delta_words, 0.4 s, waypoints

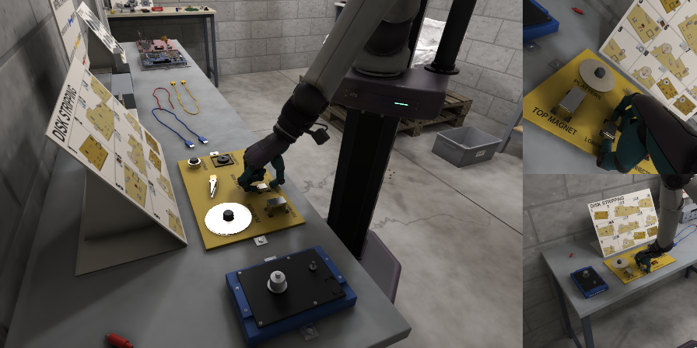R 9 445 586, 0 100 0, -94 0 -35, 20, tips 17 22 107, 17 70 108, 6 44 71, -10 40 62, -22 39 56. Base. Camera 451, 1 56 83, 100 -2 0

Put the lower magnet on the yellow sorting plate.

R up 49 open 2t499496502i499505503m500500503r500500503l500500502 B500500500
